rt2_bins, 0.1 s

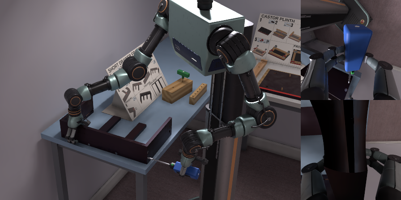R 552 -254 9, -1 0 -100, 80 60 0, 36, tips 0 -27 129, 12 26 131, -12 26 131. L 218 196 37, -16 -39 -91, 74 56 -37, 35, tips 0 31 147, 12 -21 143, -12 -21 143. Base. Camera 1035 1474 1270, -39 -77 -51, -89 45 0

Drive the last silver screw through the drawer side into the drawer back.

0 128 128 128 128 128 128 183 128 128 128 128 128 128 128 128 128 128 128 128 128 128 128 213 128 128 128 128 128 128 128 128 128 128 128 128
